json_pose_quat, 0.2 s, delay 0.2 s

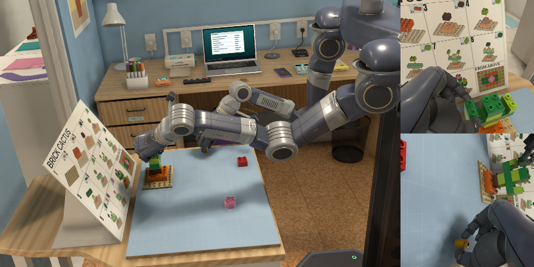R 519 -154 861, 34 -29 -89, 65 76 0, 9, tips 15 28 124, 16 59 126, 6 44 74, -10 40 66, -21 39 59. L 687 37 966, -2 -58 -82, -100 0 2, 16, tips 16 -24 124, 16 -65 125, 6 -45 63, -10 -43 56, -22 -41 51. Base. Camera 518 1197 1606, 1 -89 -45, -100 3 -8
{"right": {"position": [0.519, -0.154, 0.861], "rotation": [0.217, 0.334, 0.914, -0.080], "gripper": 0.009, "thumb": [0.015, 0.028, 0.124], "index": [0.016, 0.059, 0.126], "middle": [0.006, 0.044, 0.074], "ring": [-0.010, 0.040, 0.066], "little": [-0.021, 0.039, 0.059]}, "left": {"position": [0.687, 0.037, 0.966], "rotation": [0.220, 0.676, -0.672, 0.207], "gripper": 0.016, "thumb": [0.016, -0.024, 0.124], "index": [0.016, -0.065, 0.125], "middle": [0.006, -0.045, 0.063], "ring": [-0.010, -0.043, 0.056], "little": [-0.022, -0.041, 0.051]}, "base": [0.000, 0.000, 0.000]}

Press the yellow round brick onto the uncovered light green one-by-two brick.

{"right": {"gripper": 0.000, "thumb": [0.015, 0.033, 0.123], "index": [0.016, 0.052, 0.124], "ring": [-0.010, 0.040, 0.065]}, "left": {"position": [0.687, 0.038, 0.963], "gripper": 0.001, "thumb": [0.016, -0.041, 0.120], "index": [0.017, -0.049, 0.121], "little": [-0.021, -0.041, 0.052]}}
